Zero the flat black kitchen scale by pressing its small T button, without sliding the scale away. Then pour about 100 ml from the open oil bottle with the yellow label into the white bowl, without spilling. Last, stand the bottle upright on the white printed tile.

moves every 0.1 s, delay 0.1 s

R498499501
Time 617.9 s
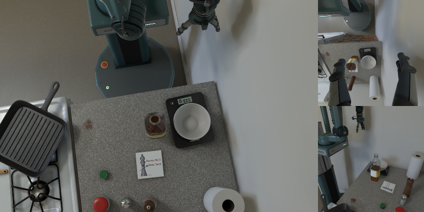C577 R531741369500600500598500517106t500437622i510562623m490562623e474675376

R498502500501503499500
R499506499502507498500
R498512497504515497500
R497519496506523495500
R496525494508532493500
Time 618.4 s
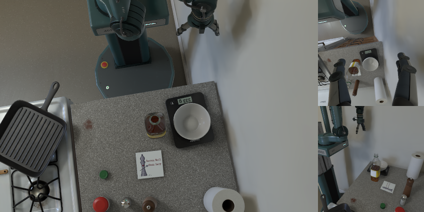C577 R531746368505600505600495496106t500437622i510562623m490562623e473675376

R495530491509539492500
R494532490509543493500
R493533489509543494500e498500489
R493532489508542495500e499501484
R491531488507541496500e501503485
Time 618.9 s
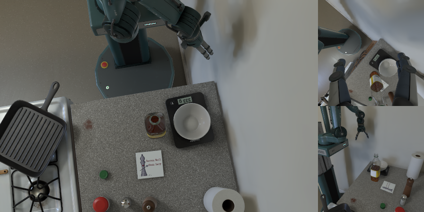C577 R529763362523597511568492427106t500437622i510562623m490562623e471675371

R490530487505540497500e504506488
R489530487504538498500e506508490
R489530486502537498500e510508492
R487531485501536499500
R486530485499534499500
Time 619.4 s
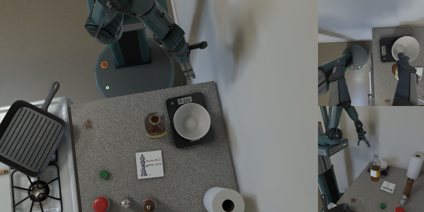C577 R524780354530595498504496400106t500437622i510562623m490562623e476678366

R486529485498531499500
R485529484496530499500e521514494
R480531482493530499500
R476532481490530499500
R475533481488529498500
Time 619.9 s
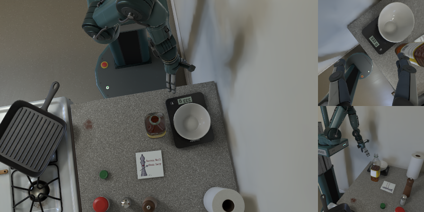C577 R515797344524593473449488415106t500437622i510562623m490562623e488688363

R475534481485528497500
R473535480483526496500
R473533481482523495500
R474528484482518494500
R479522488484513494500
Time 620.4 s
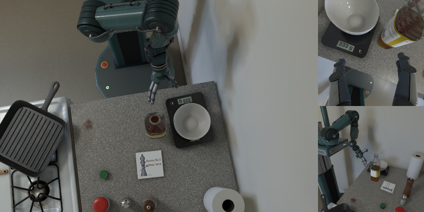C577 R501814333511579439417474451106t500437622i510562623m490562623e503713366

R485515493489508495500e489530509
R491508496494504497500
hold
R499500500499500500500
hold
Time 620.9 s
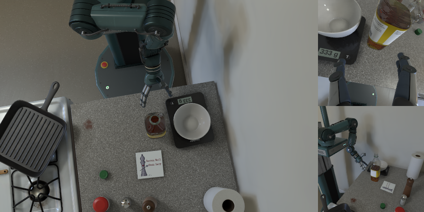C577 R497818330510571430412473461106t500437622i510562623m490562623e500721369

R500500501
R499502500
R500507496
R501512492
R502519488
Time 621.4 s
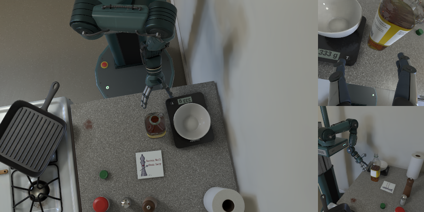C577 R498822328509571430412473461106t500437622i510562623m490562623e501724367

R503522488
R502520493
R500516498
R499512500
R499508501
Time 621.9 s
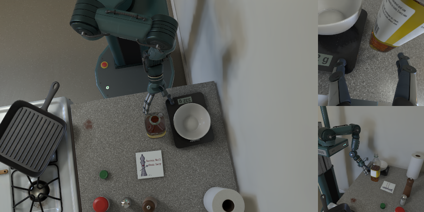C577 R499830325510570430412474461106t500437622i510562623m490562623e501734363

hold
hold
R498505500500500503500
Rt500498499
hold
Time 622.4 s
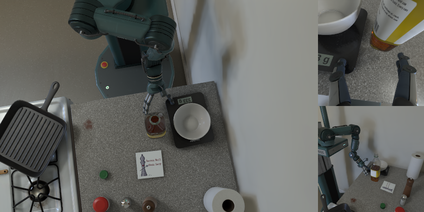C577 R499831325512571430410477462106t500437622i510562623m490562623e501734363

R499502500t500499500
R499496500
R498488500498500503500t500502500i500498500m500498500
R496478500494501499500t500509503i500493503m500493503
R494473500490502494500t500517505i500487504m500487504
R491473500487503489500t500499499i500500499m500500499
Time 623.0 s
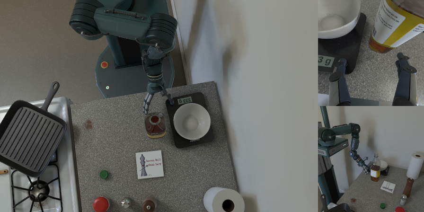C577 R499825324511567427410476464103t500442624i510559624m490559624e500730365

R489476499484503486500t500498497i500500498m500500498
R489478498482504485500t500495497i500505498m500505498
R489479498481504485500t500509502i500493502m500493502
R490480498482504485500t500501500i500499500m500499500
R491482499485504487500t500510501i500492501m500492501
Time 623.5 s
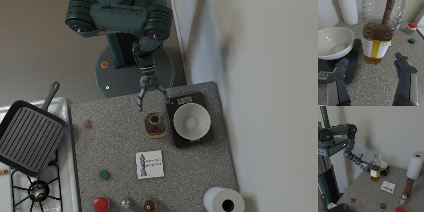C577 R494812323520538410404491475094t500446624i510555625m490555625e498736374

R493487499489503491500t500496498i500505498m500505498
R496492499493502494500t500495498i500503498m500503498
R497496500
R498499500499500499500
hold
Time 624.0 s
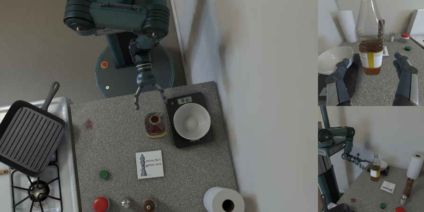C577 R492806323520522405402500480098t500443623i510556623m490556623e497739376

Ri500501500m500501500
hold
hold
R498500501
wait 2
R500501493
R501504485t500501500
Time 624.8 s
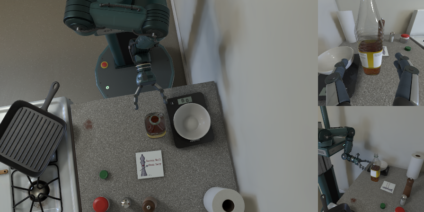C577 R492807322520522405402500479100t500442622i510557623m490557623e496739374

R503506476i500499500m500499500
R504508469
R505507467t500505501i500496501m500496501
R505506469t500502500i500497500m500497500
R505505472t500505501i500496501m500496501
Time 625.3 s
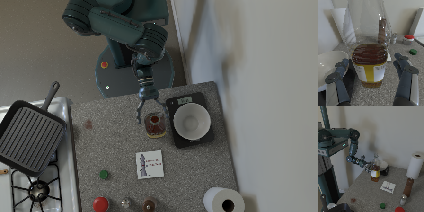C577 R495811306520522404402500480094t500446623i510554624m490554624e492742357

R504505474t500501500i500498500m500498500
R503503479t500502500i500496500m500496500
R502502486t500502499
R501501493t500500499i500497499m500497499
R499500498t500497500i500497500m500497500
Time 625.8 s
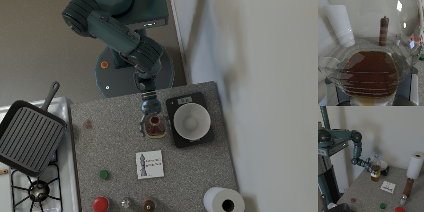C577 R497813296520522405402500479086t500448622i510549624m490549624e488743348

Rt500497500i500496499m500496499
Ri500495500m500496500
Rm500495500
Ri500495500m500495500
Ri500495500m500495500
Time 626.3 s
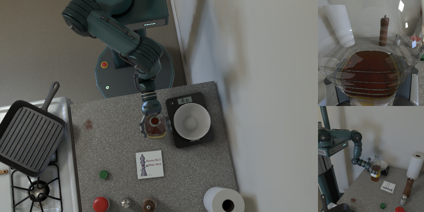C577 R497813296520522405402500479084t500445622i510544623m490543623e488743348

Ri500501500m500495500
Ri500502500m500495500
Rm500495500
Rt500512501i500493500
Rt500513501i500492500m500496500
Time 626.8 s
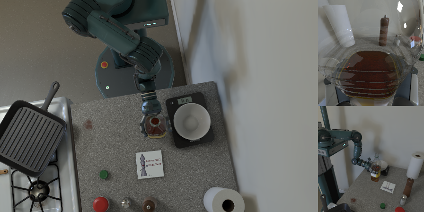C577 R497813296520522405402500479080t500446622i510543623m490539623e488743348

Rt500513501i500491500m500494500
Rt500509500i500492500m500489499
Rt500509500i500492500m500486499
Rt500509500m500486499
Rt500510500i500493500
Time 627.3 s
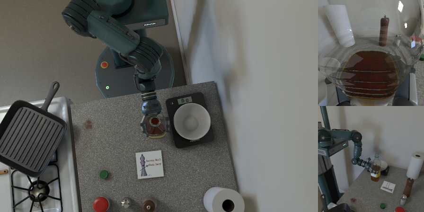C577 R497813296520522405402500479066t500455622i510535623m490537623e488743348

Rt500511501i500493500m500487499
R499499501t500512500m500486498
R499495501t500513500i500492499
R499489501500500501500t500514500m500485498
R498484501499501503500
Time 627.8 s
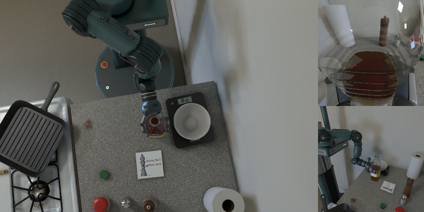C577 R497811296520522405402500479063t500457622i510533623m490535623e488741348

R498482504499502506500t500515500i500491499m500484498
R498485506499502510500
R497491507499503514500t500516499i500490499m500483498
R496497506499505518500
R496501507499506520500t500518499i500488499m500482497
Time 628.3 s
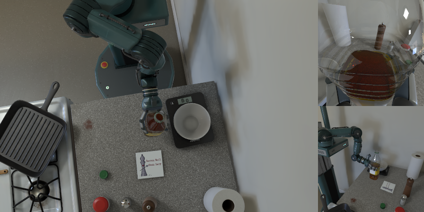C577 R495806298508523403404474486060t500459622i510533623m490534623e493735351

R496503507499505520500
R495503508499505520500t500519499i500487499m500481497
R495503508499505520500t500520498i500487498m500480497
R495502508499506520500t500521498i500487498
R496503508499506520500t500523498i500486498m500480497
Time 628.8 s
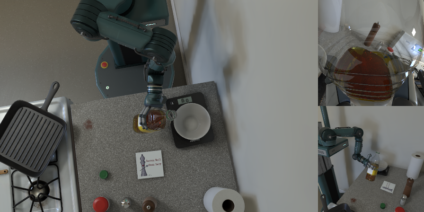C577 R493808301492520402417444495059t500459622i510531623m490533623e502739356

R496503508499505520500
R495503507499505521500
R494504506500504520500
R494505505500503519500
R493505504501502519500
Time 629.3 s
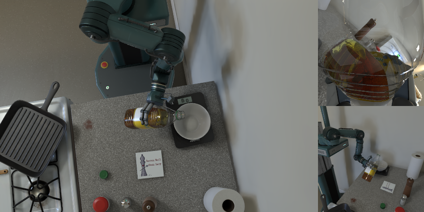C577 R491811304478513403443418502058t500459622i510531623m490532623e508746358

R492506503501501519500
R492507502501501518500
R492507502502500517500
R493506502502500515500
R494504501501500511500
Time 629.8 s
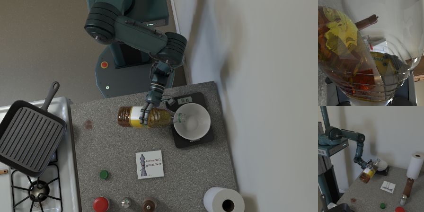C577 R487815305474506404471404502058t500459622i510531623m490532623e510754358

R495502501501500507500
hold
R499499501501500502500
hold
hold
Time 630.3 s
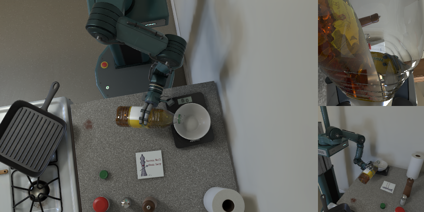C577 R486816305473505404478402501058t500459622i510531623m490532623e510756358

hold
hold
R498498502
hold
R499498502
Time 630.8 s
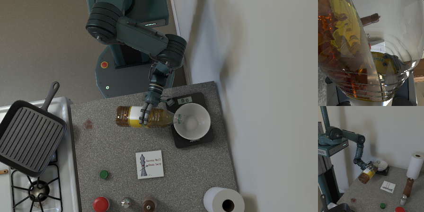C577 R486816305473505404478402501058t500459622i510531623m490532623e510756358

hold
hold
hold
R499497501500499502500
R498495501501499505500
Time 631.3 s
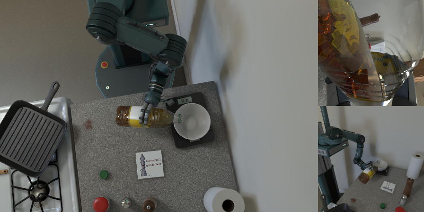C577 R486815305474505404479402501058t500459622i510531623m490532623e510756358

R498493500501499507500
R499492500501499509500t500529495i500480496m500478495
R499492501501499510500
R498492501501499510500
R498492500501499508500
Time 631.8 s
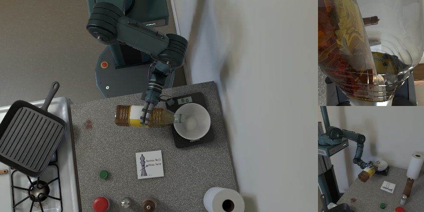C577 R486812305475502403496400500056t500460622i510530623m490532623e511755357

R498494500501499506500
hold
R499498501500500501500
hold
hold
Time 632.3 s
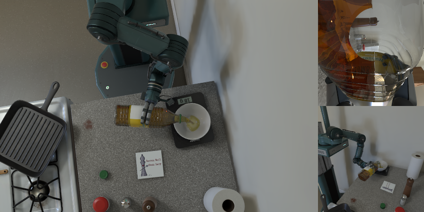C577 R486811305476501403499400500056t500460622i510530623m490532623e511754357

hold
hold
hold
hold
hold
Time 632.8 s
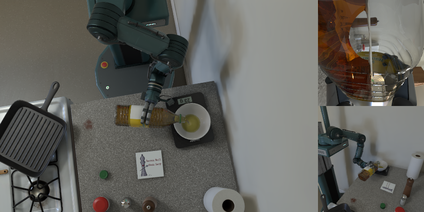C577 R486811305476501403499400500056t500460622i510530623m490532623e511754357

hold
hold
hold
hold
hold
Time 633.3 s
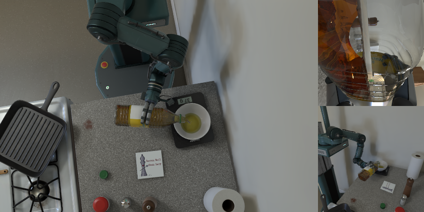C577 R486811305476501403499400500056t500460622i510530623m490532623e511754357

hold
hold
hold
hold
hold
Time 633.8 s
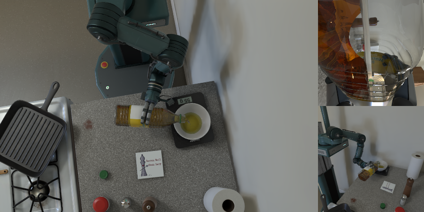C577 R486811305476501403499400500056t500460622i510530623m490532623e511754357

hold
hold
hold
hold
hold
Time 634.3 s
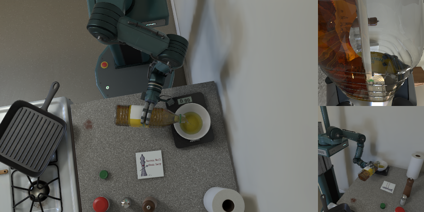C577 R486811305476501403499400500056t500460622i510530623m490532623e511754357

hold
hold
hold
hold
hold
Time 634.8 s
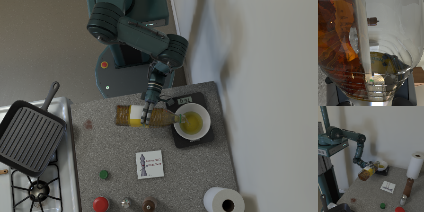C577 R486811305476501403499400500056t500460622i510530623m490532623e511754357

R499500501500500497500
R499503501500500494500
R499506501500500490500
R500507501500500487500
R502504501499500484500
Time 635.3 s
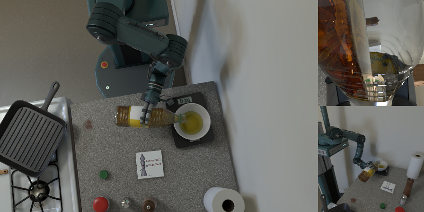C577 R487814305476503403486401500056t500460622i510530623m490532623e510755357

R503499501499500482500
R505494501500500481500
R506491500500500482500
R505489496499500482500
R503488490499500481500
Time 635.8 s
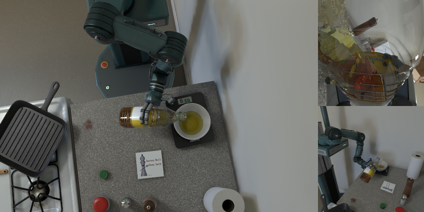C577 R490812304478510403453412502056t500460622i510530623m490532623e509749357

R501487482499500481500e484483485
R499487475499500481500
R497487471499500480500
R497488470499500480500
R497489470499500481500
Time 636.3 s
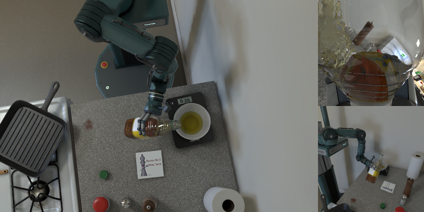C577 R490806290483515403424436504056t500460622i510530623m490532623e499740346

R497491470499500481500
R496494470499499480500
R496497470499499480500
R497499470499500480500
R497500470499500480500
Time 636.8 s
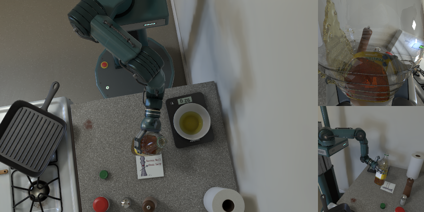C577 R489804273489518402405468505056t500460622i510530623m490532623e487737337

R497500471499500481500
R497500473499500482500
R498499480500499486500
R498499488500499491500
R499498495
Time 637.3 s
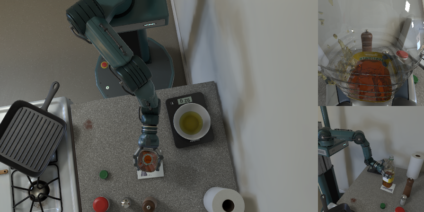C577 R488805260494519402400496505056t500460622i510530623m490532623e479740332

R499498500
R500498502500500499500
hold
R499498501t500529495i500480496m500477495
hold
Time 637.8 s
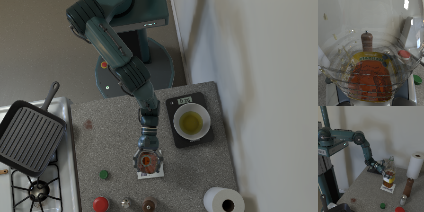C577 R489805260495519402400497505056t500461622i510530623m490532623e479740332

hold
hold
R499499501
R499503501500500499500
R499507500500500498500
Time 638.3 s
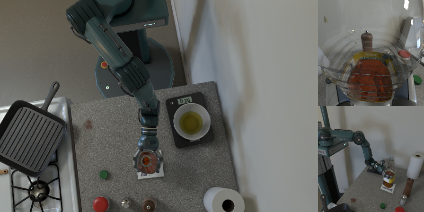C577 R489805260495518402400498505056t500461622i510530623m490532623e479741332

R498511500499500498500
R499511500
R499508501500500499500
R499504501
R499502501
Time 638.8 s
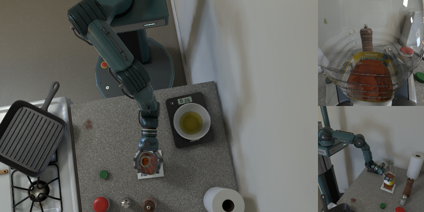C577 R489810259495517402400500505056t500461622i510530623m490532623e479747331

hold
hold
R499502501500500500500t500522497i500485497m500482497
Rt500507500i500495500m500494500
R498501502t500499500i500501500m500501500
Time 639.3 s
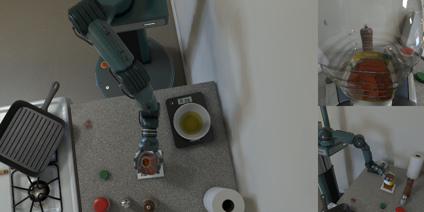C577 R489811259495517402400500505058t500459621i510531623m490533623e479747331

Rt500498500i500502500m500502500
Rt500498500i500503500m500503500
Rt500498500i500503500m500503500
Rt500491501i500516500m500514500
Rt500488500i500521499m500518499
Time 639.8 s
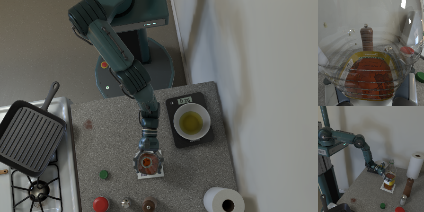C577 R489811259495517402400500505071t500453621i510538623m490539624e479747331

Ri500521498
Rt500492499i500507499m500506499
Ri500499500m500499500
Rt500497500i500495501
Rt500496500i500499501m500501501
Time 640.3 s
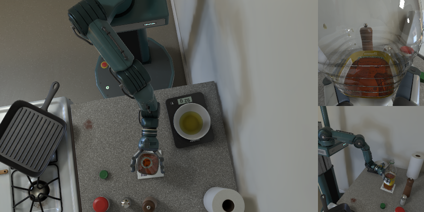C577 R489811260495517402400500505097t500440621i510552623m490551623e479747331

R499499505t500498500m500502500
R499498511t500498500i500504500m500505500
R500497519t500500501
R500496526i500505500m500505500
R500495529t500503501i500503500m500503500
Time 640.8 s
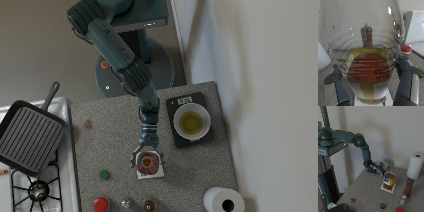C577 R489810267495518402400500505104t500437621i510556623m490556623e481745334

R501495530t500503501i500503500m500503500
R502493531
R501491531
R500492525
R500495518e503496512
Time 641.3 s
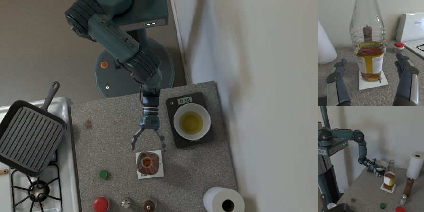C577 R490807282495517402400500505104t500440622i510559623m490559623e488740342

R500497509
hold
hold
hold
hold
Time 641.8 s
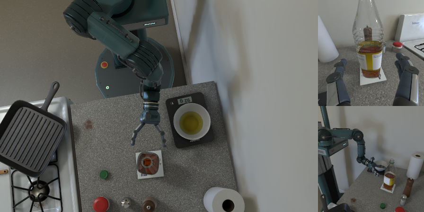C577 R490806284495517402400500505104t500440622i510559623m490559623e488739344

hold
hold
hold
hold
hold
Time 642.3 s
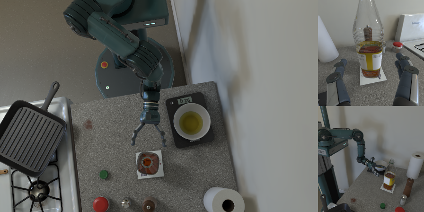C577 R490806284495517402400500505104t500440622i510559623m490559623e488739344

hold
hold
hold
hold
hold
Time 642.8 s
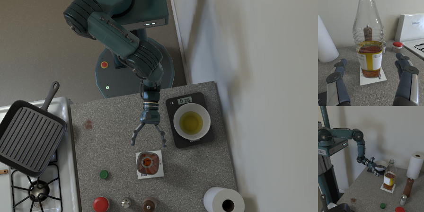C577 R490806284495517402400500505104t500440622i510559623m490559623e488739344

hold
